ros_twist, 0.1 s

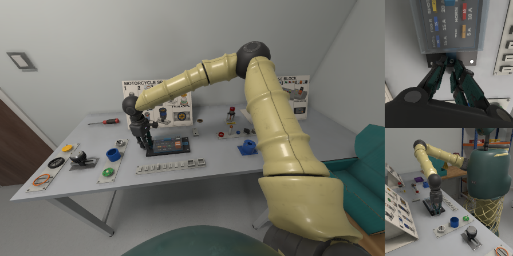R 669 39 33, 0 -1 -100, -85 53 0, 19. Base. Head -20 39. Camera 131 -29 534, 73 -27 -63, -34 -94 0

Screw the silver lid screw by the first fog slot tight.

twist: {linear: {x: -0.048, y: 0.009, z: -0.003}, angular: {x: -0.01, y: -0.01, z: 2.08}}
gripper: {position: 0.019}
cmd_vel: {linear: {x: 0.000, y: 0.000}, angular: {z: 0.00}}
head: {pan: 0.00, tilt: 0.00}
